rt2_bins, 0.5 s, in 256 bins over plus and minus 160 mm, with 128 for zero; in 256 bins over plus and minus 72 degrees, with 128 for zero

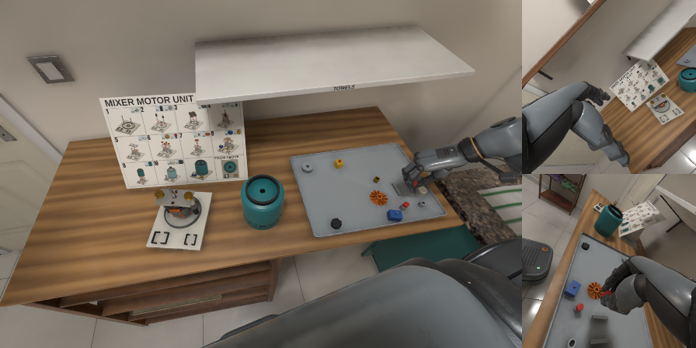R 331 -580 1026, 0 0 -100, 53 85 0, 6, tips 17 37 124, 25 59 125, 6 60 124, -13 42 56. L 390 327 1487, 0 1 -100, -94 34 0, 96, tips 17 13 122, 29 -106 123, 6 -107 125, -18 -107 121. Base. Head -20 54. Camera 119 -25 1591, 56 -20 -80, -34 -94 0

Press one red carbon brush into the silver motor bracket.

0 156 219 136 129 128 109 255 128 128 128 128 128 128 128 128 128 128 128 128 128 128 128 128 128 128 0 128 128 128 128 128 128 128 128 128 128 128 128 128 128 128 128 128
